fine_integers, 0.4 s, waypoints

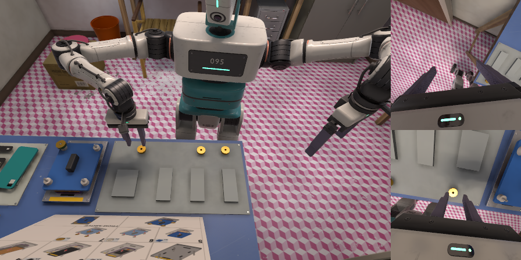R 375 -273 65, -1 0 -100, 12 -99 0, 44. L 399 354 216, 0 0 -100, 58 -81 0, 128. Base. Camera 797 -23 743, -60 -4 -80, -10 99 3
37506,-27252,6505,31317,1924,-83,4384,39863,35405,21623,-29926,-9558,65,12800,0,0,0

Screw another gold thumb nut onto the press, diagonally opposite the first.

37288,-26247,3464,30998,4888,33,4384,39842,35379,21623,-29927,-9555,59,12800,2,0,-1
